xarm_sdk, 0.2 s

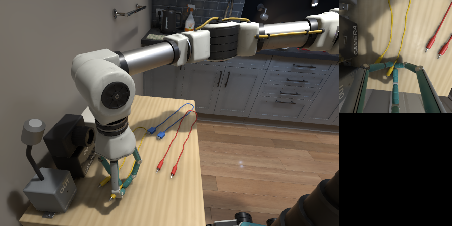R 616 85 12, -1 -1 -100, -95 31 0, 8, tips 0 -14 200, 3 2 200, -12 7 199. Camera 481 338 445, 9 -81 -58, -99 -15 6
arm.set_servo_cartesian([615.7, 85.4, 12.5, 179.9, -0.7, -107.9])
arm.set_gripper_position(39)
arm.move_thumb(0.0, -13.7, 199.9)
arm.move_index(2.8, 1.7, 200.3)
arm.move_middle(-12.4, 6.8, 199.2)

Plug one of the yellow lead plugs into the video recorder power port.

arm.set_servo_cartesian([616.1, 85.8, 17.7, 179.9, -0.6, -108.0])
arm.set_gripper_position(0)
arm.move_thumb(0.0, -2.6, 195.8)
arm.move_index(-9.6, -5.2, 193.7)
arm.move_middle(-0.4, 0.3, 194.7)
